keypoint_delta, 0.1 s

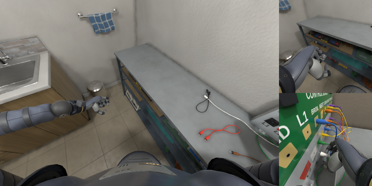R 767 522 73, 49 83 26, 46 0 -89, 2, tips 18 34 107, 18 56 109, 6 45 62, -10 44 55, -22 42 50. L -194 506 280, 57 82 -8, -14 0 -99, 13, tips 17 -27 107, 17 -67 107, 7 -44 74, -10 -40 66, -22 -39 60. Base. Head -2 52. Camera 596, 0 79 62, 100 0 0

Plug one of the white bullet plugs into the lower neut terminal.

R502503502500500496496500504t501515492i504484489m500501500r500500500l501500500 L500500500499500496500500505t500500500i501500500m500500500r500500500l500500499 B500500500
